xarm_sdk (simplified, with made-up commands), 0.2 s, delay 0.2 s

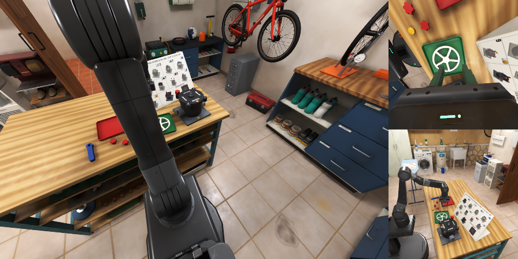R 539 -14 156, 0 1 -100, 99 -13 0, 44. Base. Camera -95 -28 586, 62 -24 -74, -36 -93 0
arm.set_servo_cartesian([538.5, -13.9, 156.0, 180.0, -0.4, 82.8])
arm.set_gripper_position(338)
base.move(0.0, 0.0, 0.0)

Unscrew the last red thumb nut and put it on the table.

arm.set_servo_cartesian([561.7, -84.7, 180.0, 179.7, 0.0, 48.0])
base.move(0.1, 0.2, 0.0)
